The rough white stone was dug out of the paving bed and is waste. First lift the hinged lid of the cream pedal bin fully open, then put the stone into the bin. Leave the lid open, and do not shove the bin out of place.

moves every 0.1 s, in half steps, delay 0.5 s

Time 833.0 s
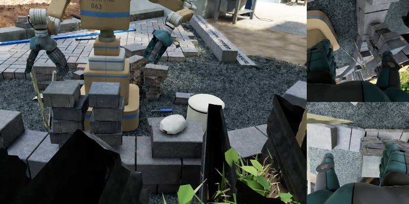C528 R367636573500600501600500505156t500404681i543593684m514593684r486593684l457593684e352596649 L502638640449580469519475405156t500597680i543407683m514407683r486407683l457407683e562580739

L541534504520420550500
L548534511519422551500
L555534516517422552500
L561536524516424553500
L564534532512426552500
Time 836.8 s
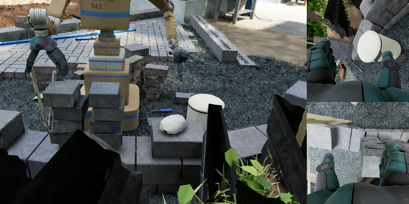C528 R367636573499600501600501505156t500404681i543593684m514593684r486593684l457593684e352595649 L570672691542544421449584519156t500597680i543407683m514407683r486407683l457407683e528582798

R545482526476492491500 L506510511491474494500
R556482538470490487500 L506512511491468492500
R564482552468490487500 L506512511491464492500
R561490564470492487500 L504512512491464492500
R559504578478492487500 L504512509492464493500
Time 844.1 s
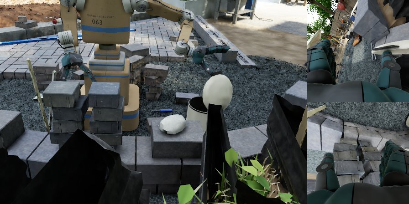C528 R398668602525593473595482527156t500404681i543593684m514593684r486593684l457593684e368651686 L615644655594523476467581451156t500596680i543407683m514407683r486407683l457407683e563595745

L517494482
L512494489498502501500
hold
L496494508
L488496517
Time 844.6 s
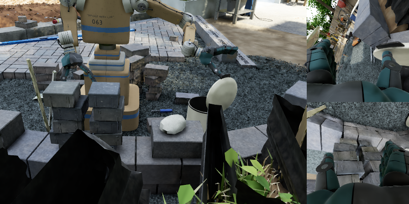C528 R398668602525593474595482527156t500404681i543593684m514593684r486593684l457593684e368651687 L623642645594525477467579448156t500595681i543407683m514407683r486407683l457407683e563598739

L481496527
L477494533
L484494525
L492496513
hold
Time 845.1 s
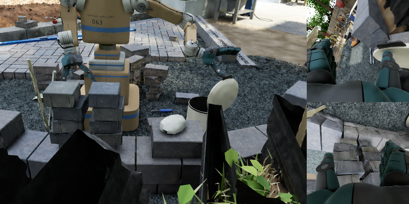C528 R398668602525593474595482527156t500404681i543593684m514593684r486593684l457593684e368651687 L625642643593526475465578449156t500596680i543407683m514407683r486407683l457407683e564597737

hold
hold
hold
hold
L500494503
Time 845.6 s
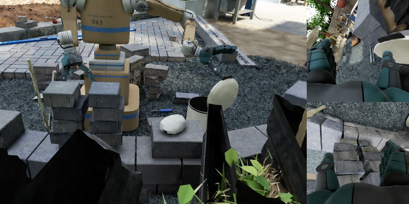C528 R398668602525593474595482527156t500404681i543593684m514593684r486593684l457593684e368651686 L621642648594525476465578448156t500597680i543407683m514407683r486407683l457407683e564594741

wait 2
L474502492506504505500
L451510482516510511500
L434516472521516514500
L429520466522518519500
L427522460523520520500
L429520456524520522500
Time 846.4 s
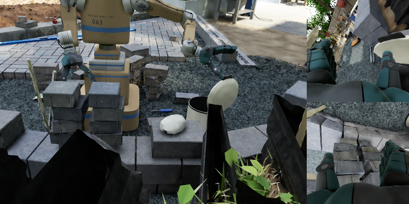C528 R399668602525593474595482527156t500404681i543593684m514593684r486593684l457593684e368651686 L619643648593527475463579450156t500597680i543407683m514407683r486407683l457407683e565594741

L431520452523522523500
L434518450521522521500
L436518448520522523500
L439520446520522523500
L442520444520522523500
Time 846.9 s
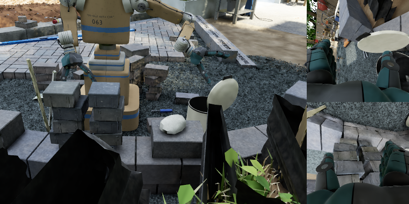C528 R398668602525593474595482527156t500404681i543593684m514593684r486593684l457593684e368651686 L603649639584545469446580472156t500597680i543407683m514407683r486407683l457407683e564597739

L442520444518522524500
L445518444518520524500
L448518442518522524500
L450518440517522522500
L450518440515522523500
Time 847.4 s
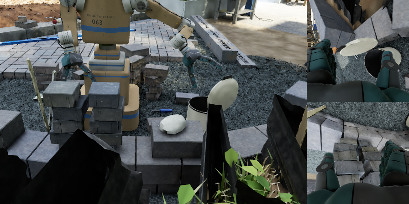C528 R398668602525593473595482527156t500404681i543593684m514593684r486593684l457593684e369651687 L583656623563569466427568503156t500597680i543407683m514407683r486407683l457407683e560608726

L450518440515522523500
L451518439515522523500
L452520441514522525500
L454520440514522525500
L454520440514522525500
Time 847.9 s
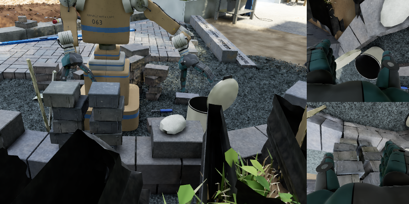C528 R398668602525593473595482527156t500404681i543593684m514593684r486593684l457593684e369651687 L569663607539587469417548529156t500597680i543407683m514407683r486407683l457407683e553617708

L452520441513522523500
L455518444511522522500
L456518445511522522500
L462514456509518518500
L471508472505512514500
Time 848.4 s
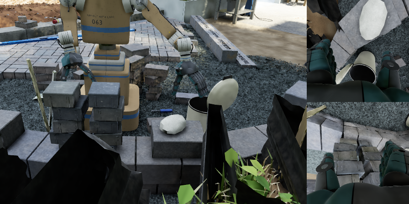C528 R398668602525593473595482527156t500404681i543593684m514593684r486593684l457593684e369651687 L555671590512597478418522553156t500597680i543407683m514407683r486407683l457407683e543620686

L487500490
hold
hold
hold
R514498499501500494500 L493518498t500497500i500503500m500503500r500503500l500503500
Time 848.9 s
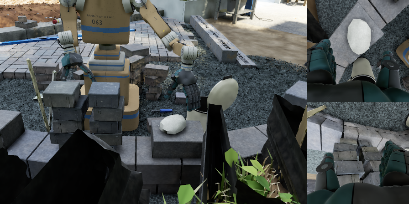C528 R398668602525593474595482527156t500404681i543593684m514593684r486593684l457593684e369651687 L544676577490599489427500568156t500597680i543407683m514407683r486407683l457407683e531614665

R532496499503498490500 L488544494497498500500t500495500i500505500m500505500r500505500l500505500
R549496495505498486500 L482566493i500505500m500505500r500505500l500505500
R561496494507496482500 L482574493494498499500t500496500i500504500m500504500r500504500l500504500
R569498495507496480500 L484572492t500499500i500501500m500501500r500501500l500501500
R572496496506496478500 L486566495496498498500t500492503i500504501m500504501r500504501l500504501
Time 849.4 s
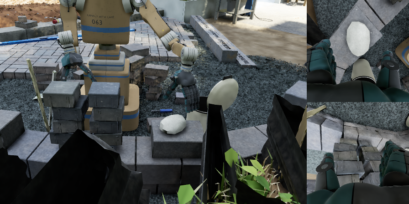C528 R400668602527593474594481527156t500404681i543593684m514593684r486593684l457593684e369651687 L543678576490599488427501568156t500596681i543407684m514407684r486407684l457407684e530614665

R566496495507496480500 L490554497t500499500i500501500m500501500r500501500l500501500
R559496495507498482500 L494548502497498500500t500494502i500503501m500503501r500503501l500503501
R548496496503498485500 L496540501t500488503i500505501m500505501r500505501l500505501
R532496499503498488500 L496532501t500502499i500499500m500499500r500499500l500499500
R516496501 L495514504t500498500i500501500m500501500r500501500l500501500
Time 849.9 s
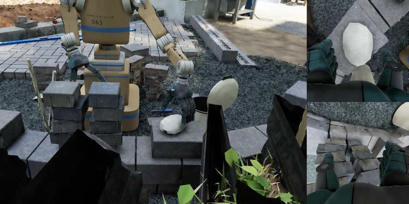C528 R415668600540589479590466528156t500404681i543593684m514593684r486593684l457593684e374650684 L539696574489598486426502568152t500591681i543413684m514413684r486413684l457413684e525618663

L496500505t500506497i500497499m500497499r500497499l500497499
hold
L498492507499500498500
hold
hold
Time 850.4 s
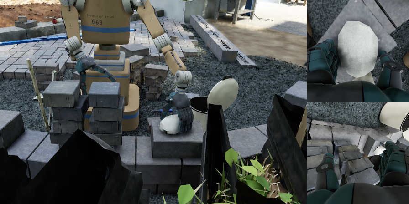C528 R428668599552584485584453528156t500404681i543593684m514593684r486593684l457593684e378648681 L538709573489598485426502567142t500584683i543416685m514416685r486416685l457416685e519616658

Lt500498500i500502500m500502500r500502500l500502500
R498496501 Lt500492500i500508500m500508500r500508500l500508500
Lt500489500i500511500m500511500r500511500l500511500
Lt500489500i500511500m500511500r500511500l500511500
Lt500490499i500510499m500510499r500510499l500510499
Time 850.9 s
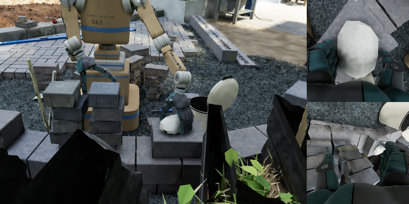C528 R428668599552584485584453528156t500404681i543593684m514593684r486593684l457593684e378648681 L539709573490598484426503567148t500588681i543414684m514414684r486414684l457414684e519616658

Li500503500m500499500r500503500l500503500
Lt500497501i500500501m500500501r500500501l500500501
Lt500486503i500504502m500504502r500504502l500504502
Lt500474503i500510502m500511502r500510502l500510502
Lt500473502i500511501m500512501r500511501l500511501
L498494507500498500500t500472501i500513501m500514501r500513501l500513501
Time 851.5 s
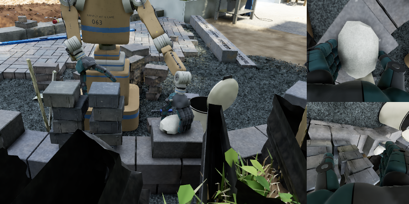C528 R428668599552584485584453528156t500404681i543593684m514593684r486593684l457593684e378648681 L539709573490598484426503567124t500576681i543427683m514427683r486427683l457427683e519616658

L499496508500490500500m500515501
L501496512500482500500i500513501r500513501l500513501
L504496515502476499500m500514501
L508496517503470498500
L511496517504468499500
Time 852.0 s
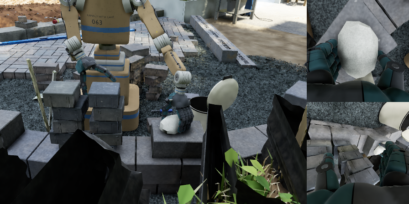C528 R428668599552584485584453528156t500404681i543593684m514593684r486593684l457593684e378648681 L539709573490598484426503567120t500573682i543427684m514427684r486427684l457427684e519616658

L512498519504466499500
L513498520504466499500
L513498520504466499500
L515500519504466499500
L516500521504466499500
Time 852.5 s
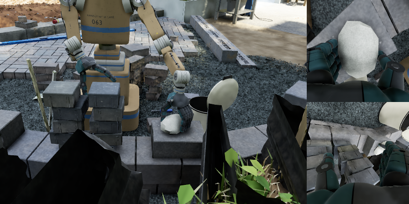C528 R428668599552584485584453528156t500404681i543593684m514593684r486593684l457593684e378648681 L539709574493598484414503550119t500573681i543428684m514428684r486428684l457428684e520620661

L514500522504466499500
L514502522504466499500
L514502522504466499500
L515502523504464499500
L517502522504464499500
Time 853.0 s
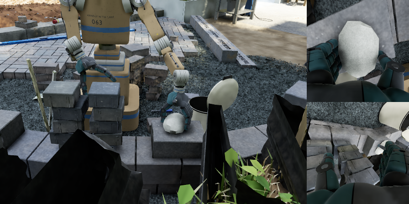C528 R428668599552584485584453528156t500404681i543593684m514593684r486593684l457593684e378648681 L541709575497599484404502527119t500573681i543429684m514429684r486429684l457429684e520622663

L517502522506464501500
L515502523506464501500
L515504523504464499500t500471501m500510501
L515504523503466500500
L515504523504466502500
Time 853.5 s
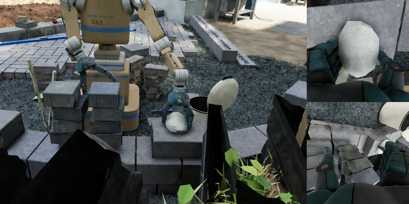C528 R428668599552584485584453528156t500404681i543593684m514593684r486593684l457593684e378648681 L543708578502599486400501496118t500574681i543429684m514429684r486429684l457429684e521624666

L515504523506464501500
L514504525506464501500
L514504525503464500500
L515504526503464500500
L515504526504464502500
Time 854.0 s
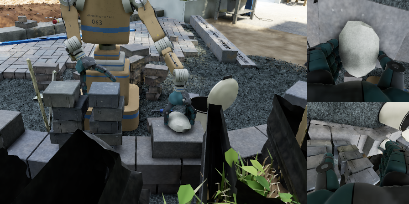C528 R428668599552584485584453528156t500404681i543593684m514593684r486593684l457593684e378648681 L545708580504599487404500472118t500574681i543430684m514430684r486430684l457430684e522624667

L514506525504464502500
L514506525504464502500
L514506525504464502500
L515506526504464502500
L515506526503464500500
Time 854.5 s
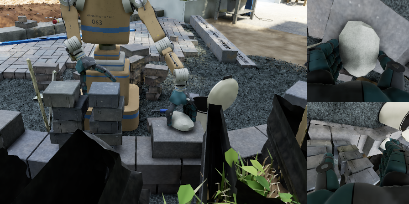C528 R428668599552584485584453528156t500404681i543593684m514593684r486593684l457593684e378648681 L548708582507599490417500444118t500574681i543430684m514430684r486430684l457430684e522624667

L513506528503464500500
L513506528504464502500
L515506526504464502500
L515506526501464502500
L515506526501466502500
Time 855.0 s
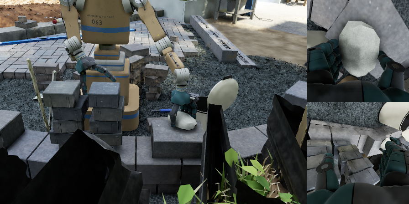C528 R428668599552584485584453528156t500404681i543593684m514593684r486593684l457593684e378648681 L550708584509599492435500424117t500574681i543431684m514431684r486431684l457431684e522624667

L515506526504466502500
L514506525504464502500
L512506526501464502500
L514506525500470500500
L511506522503476500500
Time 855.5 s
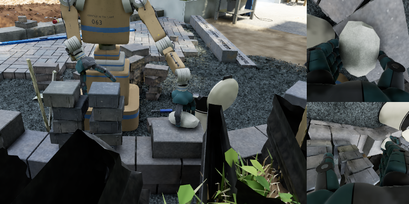C528 R428668599552584485584453528156t500404681i543593684m514593684r486593684l457593684e378648681 L552708586510599495459499409117t500574681i543431684m514431684r486431684l457431684e523623667

L507506520503484500500
hold
hold
hold
L503506520503496500500
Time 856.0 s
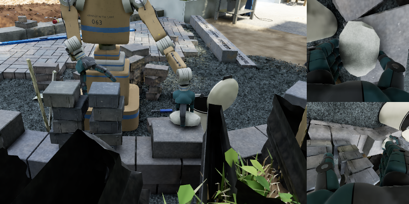C528 R428668599552584485584453528156t500404681i543593684m514593684r486593684l457593684e378648681 L554708588510599498484500401117t500574681i543431684m514431684r486431684l457431684e524622667

L502506526501494502500
L501506532503492500500
L500506533
L499506526503496500500
hold
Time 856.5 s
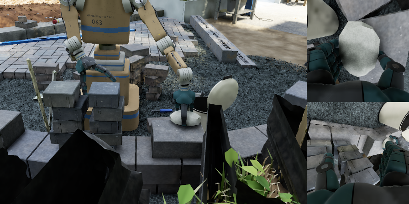C528 R428668599552584485584453528156t500404681i543593684m514593684r486593684l457593684e378648681 L555708589510599498487500401117t500574681i543431684m514431684r486431684l457431684e524623668

hold
hold
L500504513t500477501i500507500m500506500r500507500l500507500
L499502508t500492501i500502500m500502500r500502500l500502500
L499500506t500501500i500499500m500499500r500499500l500499500
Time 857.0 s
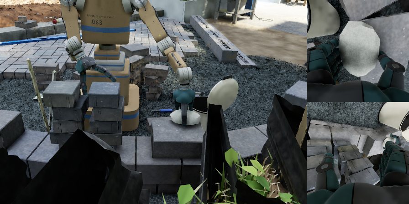C528 R428668599552584485584453528156t500404681i543593684m514593684r486593684l457593684e378648681 L555708591510599499490500400117t500574681i543431685m514431685r486431685l457431685e526625671

L498498501t500502500
L499496498t500502500i500499500m500499500r500499500l500499500
L498494497498500501500t500503500i500498500m500498500r500498500l500498500
L500490500491498502500t500506500i500494500m500494500r500494500l500494500
L502484503484496505500t500507500i500493500m500492500r500493500l500493500
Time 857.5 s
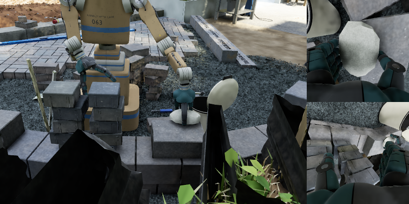C528 R428668599552584485584453528156t500404681i543593684m514593684r486593684l457593684e378648681 L555708592510599499491500400119t500574681i543430684m514430684r486430684l457430684e526625671

L503482508476494508500m500491500
L502480509473494511500i500496500m500495500r500496500l500496500
L501480512470496510500i500498499m500498499r500498499l500498499
L502480513469496509500
L503484520468498507500
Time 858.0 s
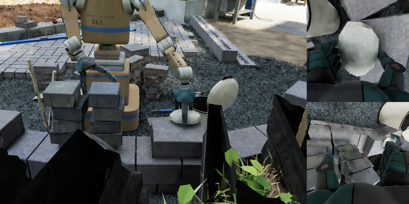C528 R428668599552584485584453528156t500404681i543593684m514593684r486593684l457593684e378648681 L555707592508599494493495400130t500580681i543424684m514424684r486424684l457424684e528626675

L499486526465500504500
L499488531464500502500
L500488533463502501500
L501488534463502501500
L498488534464500502500
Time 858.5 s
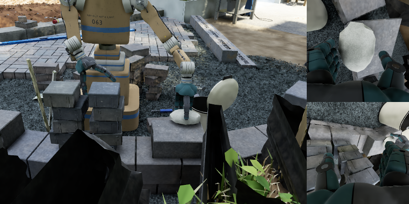C528 R428668599552584485584453528156t500404681i543593684m514593684r486593684l457593684e378648681 L556703594501594467499467405137t500583681i543420683m514420683r486420683l457420683e539630696

L498490527470500500500
L497492520480500500500
L497494510490500500500
L498494504
hold
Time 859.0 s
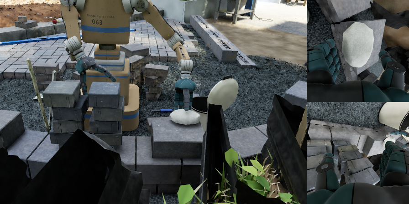C528 R428668599552584485584453528156t500404681i543593684m514593684r486593684l457593684e378648681 L556700601500580440499440420138t500583681i543420683m514420683r486420683l457420683e545630718

hold
hold
hold
hold
L499496498
hold
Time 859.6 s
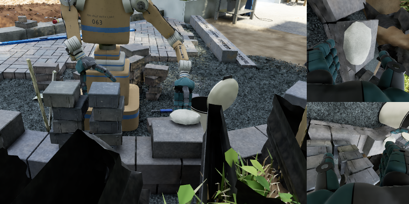C528 R428668599552584485584453528156t500404681i543593684m514593684r486593684l457593684e378648681 L556699604500572431500431428138t500583681i543420683m514420683r486420683l457420683e545629729

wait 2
L499502506493500500500t500495499i500506500m500506500r500506500l500506500
L499506508487500500500t500490499i500512500m500512500r500512500l500512500
L500510513484500499500t500489499i500513500m500513500r500513500l500513500
L498506511483500501500t500488500i500513500m500513500r500513500l500513500
L498508511483500501500t500488500i500513500m500513500r500513500l500513500
L498508511484500499500t500487500i500511500m500511500r500511500l500511500
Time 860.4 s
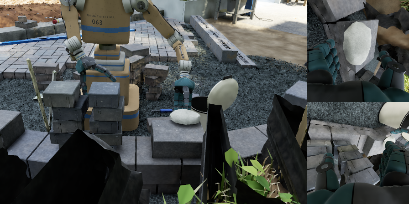C528 R428668599552584485584453528156t500404681i543593684m514593684r486593684l457593684e378648681 L556699604500572430499430428137t500583681i543420683m514420683r486420683l457420683e545630730

L498508511484500499500t500489500i500506500m500506500r500506500l500506500
L500506510483500501500t500495500i500504500m500504500r500504500l500504500
L498508511483500501500t500499500i500501500m500501500r500501500l500501500
L500508510484500499500t500496500i500503500m500503500r500503500l500503500
L498506507486500498500t500497500i500501500m500501500r500501500l500501500
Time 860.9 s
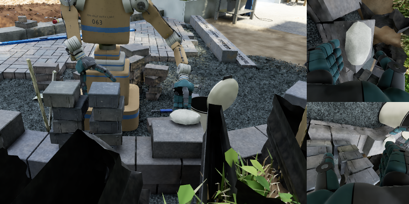C528 R428668599552584485584453528156t500404681i543593684m514593684r486593684l457593684e378648681 L556702606499562421500421438108t500571680i543436683m514436683r486436683l457436683e542632734

L499504506486500498500t500496500i500502500m500502500r500502500l500502500
L500504497484500499500t500498500i500500501m500500501r500500501l500500501
L501504482484500499500t500499500i500500501m500500501r500500501l500500501
L503502465484500499500i500499500m500499500r500499500l500499500
L500500454487500500500
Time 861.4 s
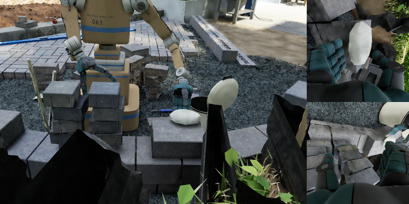C528 R428668599552584485584453528156t500404681i543593684m514593684r486593684l457593684e378648681 L556705609499548413500413452092t500562680i543444683m514444683r486444683l457444683e537636738

L499492456
L497484462504500499500
L497480477512500499500
L498476487513500500500
L497468490513500500500m500502500r500502500l500502500
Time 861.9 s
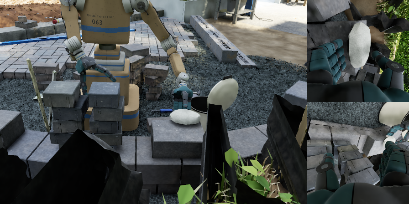C528 R428668599552584485584453528156t500404681i543593684m514593684r486593684l457593684e378648681 L556708604499536407500407464090t500560680i543444684m514444684r486444684l457444684e533640730

L497460490513502500500
L499460488514500499500i500503500m500504500r500504500l500504500
L498464487514500499500
L500466487516500498500i500504500m500505500r500505500l500505500
L499468486517502499500l500503500
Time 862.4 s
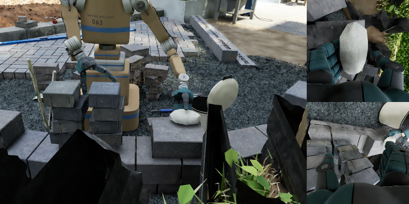C528 R428668599552584485584453528156t500404681i543593684m514593684r486593684l457593684e378648681 L556706597499541409500409459092t500560680i543441683m514441683r486441683l457441683e534640727

L499468486519502498500i500505500m500506500r500506500
L500472487520502500500r500504500l500502500
L501468484517500499500i500505500r500505500
L498468484519500498500i500506500m500506500l500503500
L497470482519502498500m500507500
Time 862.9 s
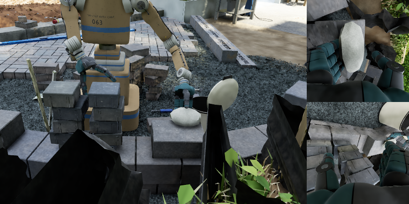C528 R428668599552584485584453528156t500404681i543593684m514593684r486593684l457593684e378648681 L556698593499554416500416446092t500560680i543441683m514441683r486442683l457442683e540634725

L498474481519502498500r500506500
L499478483519502498500i500506500m500507500l500503500
L497480482517502499500i500506500l500503500
L497480482518502501500r500505500
L497484482517502499500m500506500
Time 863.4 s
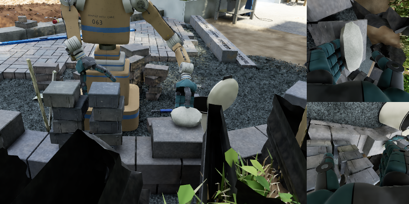C528 R428668599552584485584453528156t500404681i543593684m514593684r486593684l457593684e378648681 L556694589498568426500426432092t500560680i543442683m514442683r486442683l457442683e544630717

L497488482517502499500
L495490484517500499500l500501500
L495490486514500499500l500499500
L494492492510500500500m500504500
Li500503500r500501500
